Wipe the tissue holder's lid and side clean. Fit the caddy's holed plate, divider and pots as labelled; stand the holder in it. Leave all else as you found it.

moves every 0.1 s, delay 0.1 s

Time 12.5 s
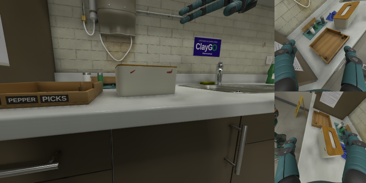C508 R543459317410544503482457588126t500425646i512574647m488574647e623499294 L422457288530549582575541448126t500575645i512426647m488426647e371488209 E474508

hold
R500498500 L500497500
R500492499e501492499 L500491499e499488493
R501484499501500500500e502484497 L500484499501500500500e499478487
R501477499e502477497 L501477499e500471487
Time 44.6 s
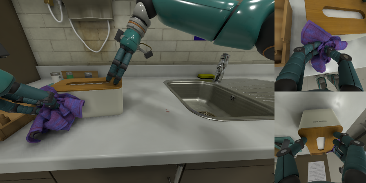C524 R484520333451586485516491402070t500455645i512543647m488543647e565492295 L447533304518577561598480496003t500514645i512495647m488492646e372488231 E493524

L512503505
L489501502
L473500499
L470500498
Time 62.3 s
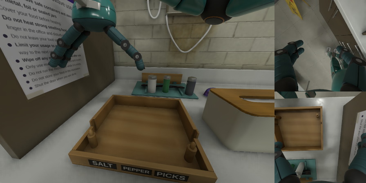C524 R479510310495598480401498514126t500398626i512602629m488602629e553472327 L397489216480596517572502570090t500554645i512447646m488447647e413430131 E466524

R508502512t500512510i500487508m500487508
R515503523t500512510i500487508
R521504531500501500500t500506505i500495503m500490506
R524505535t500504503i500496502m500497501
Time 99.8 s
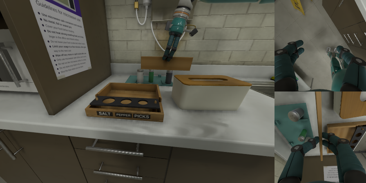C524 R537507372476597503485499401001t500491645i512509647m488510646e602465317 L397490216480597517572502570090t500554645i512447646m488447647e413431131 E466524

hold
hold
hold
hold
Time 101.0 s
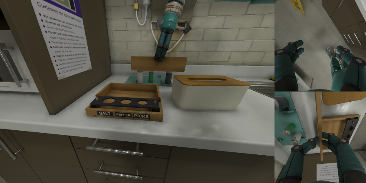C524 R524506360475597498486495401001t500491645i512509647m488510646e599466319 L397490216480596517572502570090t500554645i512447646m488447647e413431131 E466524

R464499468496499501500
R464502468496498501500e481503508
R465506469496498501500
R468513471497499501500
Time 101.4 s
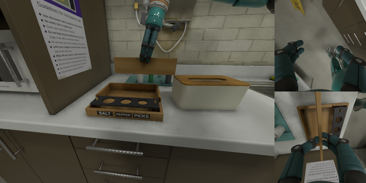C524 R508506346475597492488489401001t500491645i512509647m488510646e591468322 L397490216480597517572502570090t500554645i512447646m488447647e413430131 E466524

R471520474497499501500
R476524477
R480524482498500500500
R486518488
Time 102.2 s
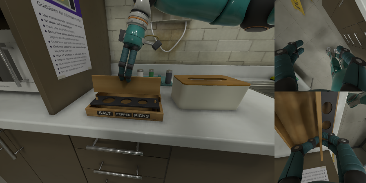C524 R494520332474596487490484402001t500491645i512509647m488510646e580477325 L397489216480596517572502570090t500554645i512447646m488447647e413430131 E466524

hold
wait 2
R501501501499501498500
R503502503498501497500
R502503503498501497500
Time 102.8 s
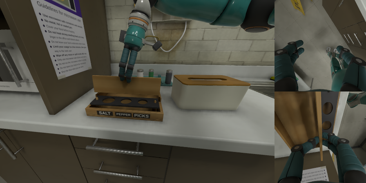C524 R494521333475596487489484402001t500491645i512509647m488510646e580477325 L397489216480596517572502570090t500554645i512447646m488447647e413430131 E466524

R501504502
R500505500
R499504500
R497503500
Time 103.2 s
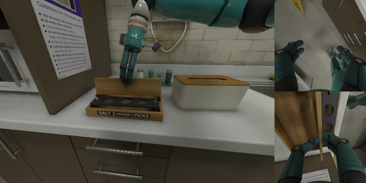C524 R495522333478596485488482402001t500491645i512509647m488510646e579478325 L397490216480596517572502570090t500554645i512447646m488447647e413430131 E466524

R498502500500500501500
R500503499501500502500
R501503499503500502500
R501502500505500501500
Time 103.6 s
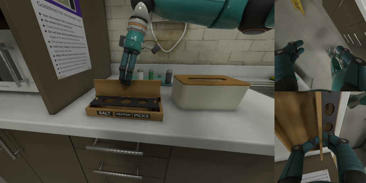C524 R494524333476596486488483402001t500491645i512509647m488510646e579479325 L397490216480596517572502570090t500554645i512447646m488447647e413430131 E466524

R501502499507500500500
R501503496508500499500
R500504496508500499500
R500504498
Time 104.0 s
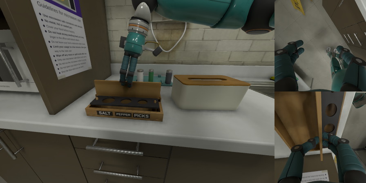C524 R494525333476597495488492401001t500491645i512509647m488510646e581478325 L397490216480596517572502570090t500554645i512447646m488447647e413430131 E466524

R500505500
R500506501
R500506501499500500500
R500506502497500500500
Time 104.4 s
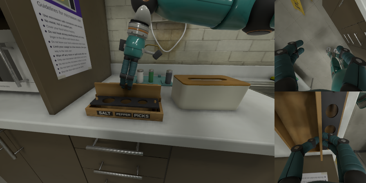C524 R494527332477597499488496401001t500491645i512509647m488510646e581479325 L397489216480596517572502570090t500554645i512447646m488447647e413430131 E466524

R500506502496500500500
R500505502497500501500
R501505501
R501505500
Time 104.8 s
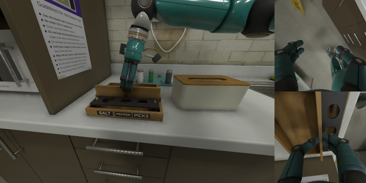C524 R494530333476597494488491401001t500491645i512509647m488510646e581481325 L397490216480596517572502570090t500554645i512447646m488447647e413430131 E466524

R500506500
R499506500
R500505500
R500503500
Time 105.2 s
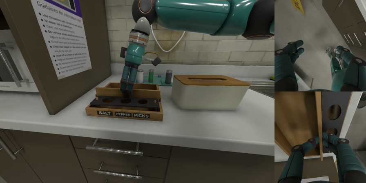C524 R494532333476597494488491401001t500491645i512509647m488510646e581482324 L397489216480596517572502570090t500554645i512447646m488447647e413430131 E466524

hold
hold
R500500500499499500500t500525486i500476487m500478488
Rt500510495i500490496m500491496
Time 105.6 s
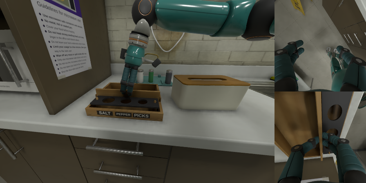C524 R494533333476597494488491401001t500491645i512509647m488510646e581482324 L397489216480596517572502570090t500554645i512447646m488447647e413430131 E466524

R500499500t500499500i500501500m500501500
R500497500t500498500i500502500m500502500
R500492500t500498500i500503500m500503500
R501484500501501500500t500497500i500503500m500504500
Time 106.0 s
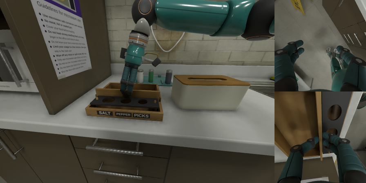C524 R494532333476597493489490401006t500488646i512512647m488512647e581482324 L397490216480596517572502570090t500554645i512447646m488447647e413430131 E466524

R501475501t500489500i500511500m500511500
R501468503500501500500t500481500i500518499m500518500e499481502
R505470510500503500500t500480500i500519499m500518500
R510476519501507501500
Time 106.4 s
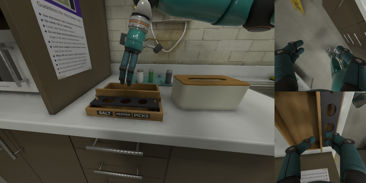C524 R495521334476597494487491401033t500474646i512524647m488525647e581477325 L397490216480596517572502570090t500554645i512447646m488447647e413430131 E466524

R517486530502512503500
R521494539502516504500
R524500544503517504500
R524501545504517504500
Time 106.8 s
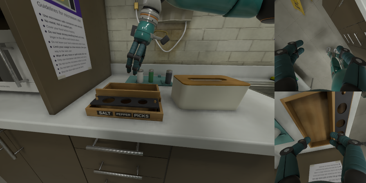C524 R502516348471596502469493405052t500465646i512534646m488534647e587473324 L397490216480596517572502570090t500554645i512447646m488447647e413430131 E466524

R524500545504517504500
R524500545504517504500
R523500545505518503500
R523500545505518503500
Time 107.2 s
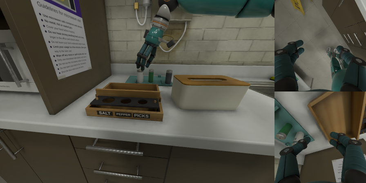C524 R513516368468594515446495416052t500465646i512534646m488534647e594472321 L397490216480596517572502570090t500554645i512447646m488447647e413430131 E466524

R523500545505517503500
R523500544505517502500
R521501541505516502500e498498500
R518502536505514501500
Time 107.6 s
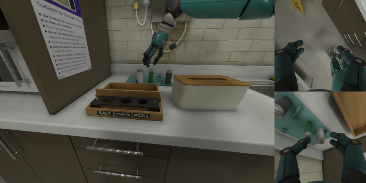C524 R523516387471591529426498432052t500465646i512534646m488534647e595472321 L397490216480596517572502570090t500554645i512447646m488447647e413430131 E466524

R512504524504510501500
R506509512502505500500
R503506505501502500500
R501503502
